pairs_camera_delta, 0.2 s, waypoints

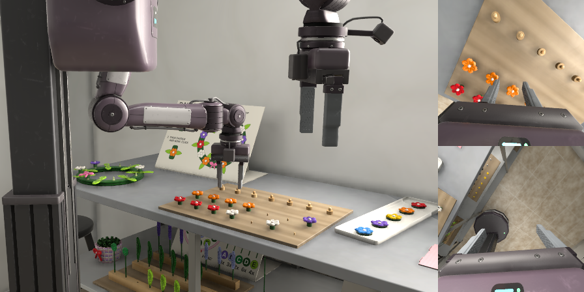R 148 -22 693, -1 98 19, 9 19 -98, 110. L 33 114 1384, -1 98 18, 99 4 -15, 49. Base. Camera 434, 1 -98 -18

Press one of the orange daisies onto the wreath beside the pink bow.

R: position x=+0 y=+0 z=+0 rotation rx=-0.1 ry=+0.0 rz=-0.1 | L: position x=+3 y=+5 z=-27 rotation rx=+0.0 ry=-0.7 rz=-0.1
